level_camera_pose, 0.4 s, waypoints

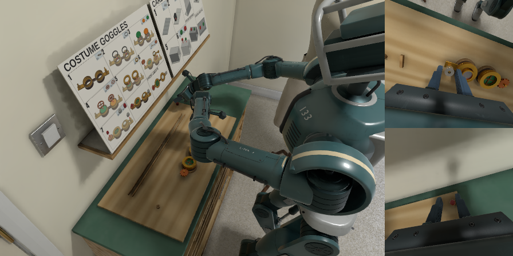R -75 849 1050, -64 70 31, 44 0 90, 31. L 36 840 771, 0 100 -1, -29 -1 -96, 31. Base. Camera 911, 0 71 70, 100 0 0
R481712512436570531544500590031 L509710443500600499471499404031 B500500500

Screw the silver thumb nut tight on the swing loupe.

L509710443501600499557499418031
